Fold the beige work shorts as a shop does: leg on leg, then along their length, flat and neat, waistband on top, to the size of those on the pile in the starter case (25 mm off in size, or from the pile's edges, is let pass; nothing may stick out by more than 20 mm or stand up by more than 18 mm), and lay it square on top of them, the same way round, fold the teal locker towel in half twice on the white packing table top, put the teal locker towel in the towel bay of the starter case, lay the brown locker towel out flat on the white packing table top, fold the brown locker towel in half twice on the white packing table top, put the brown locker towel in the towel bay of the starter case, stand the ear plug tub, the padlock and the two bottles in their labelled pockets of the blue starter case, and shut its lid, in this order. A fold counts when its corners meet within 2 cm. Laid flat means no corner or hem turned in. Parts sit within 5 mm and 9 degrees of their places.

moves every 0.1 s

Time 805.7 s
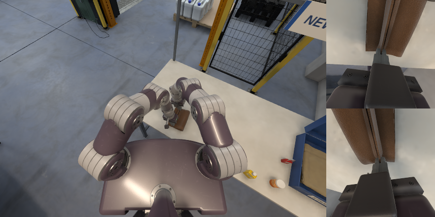C562 R532728371523597490412525540004e528616336 L517728337523597490589475461003e489607321 E500562

R503496498501501501500 L502492499501502502500
R503496498501501501500 L502492499
R503495498501501501500 L501492499500502501500
R503494498500501501500 L500491499501502502500
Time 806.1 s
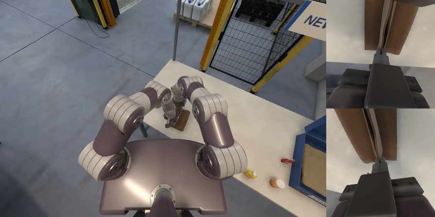C562 R533726370521597491412523541004e529613336 L518725337520597490588478458003e491604321 E500562

R504494497500502502500 L499489499501501502500
R504494497501502502500 L499489500501501501500
R503494497 L497491500500501501500
R502494498501500501500 L496494500
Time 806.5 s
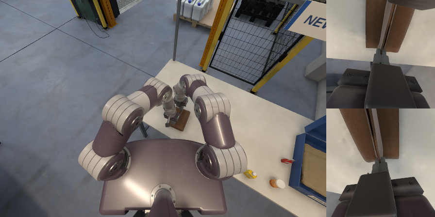C562 R535724369518598492412520543004e531610336 L517721337518598491588480457003e492600321 E500562

R499498500500500500500 L495499501
R497502500 L494504501500500499500
R496505501500500498500 L494508501
R495505502500500498500 L495509502499500498500
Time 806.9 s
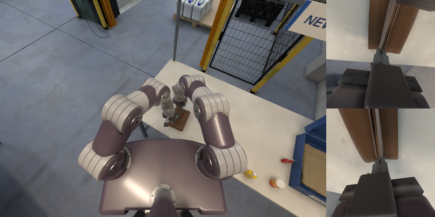C562 R534725370520598491412522543004e531611336 L515723338519598491588479457003e490601322 E500562

R495505501 L495508501
R495504501500500499500 L495507500
R496504501 L497506500500500499500
R497504501500500499500 L497506500
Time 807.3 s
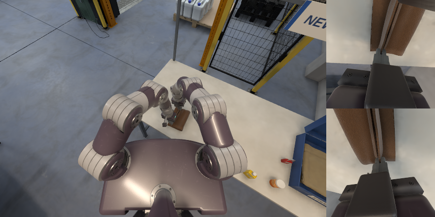C562 R532727371521597490413523543004e529615336 L514727339521597489587476458003e488605323 E500562

R497503501 L497506501
R497503501 L497506501
R497502501 L498504500500501499500
R498501500500500499500 L498503499
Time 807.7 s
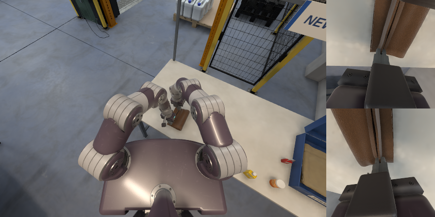C562 R531729371522597490413524543004e528617336 L513729339522597489587476457003e487608323 E500562

R499500500 L499502499
R499500500500500500500
hold
hold
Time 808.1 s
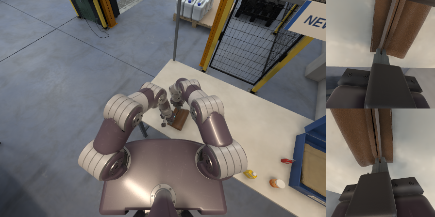C562 R531729372522597490413524543004e528618336 L513730340522597489587476457003e487609323 E500562

R500498500 L499498500
R500497501500500500510 L499497502500500500510
R498497502 L497497502
R496497502500500500511 L495497501500500500518
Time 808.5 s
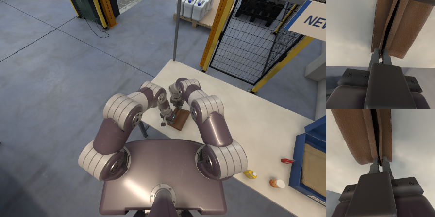C562 R530728373522597489413524543025e528618336 L512729340522597489587476457024e486608324 E500562

R494496502 L494496502
R493496501500500500507 L494496502500500500507
R494495501 L495495501
R496494501 L496494501
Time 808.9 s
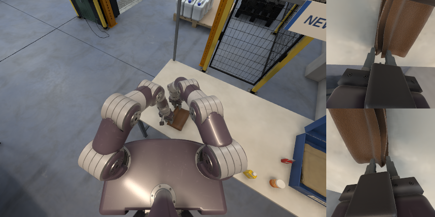C562 R528726374522597489413524543032e527618336 L510727341522597489587475457032e485607325 E500562

R498491500 L498491500
R500489499500500500503 L499489499500500500503
R502486498501500501500 L501487498501500501500
R503485498501500502503 L502485498501500502503
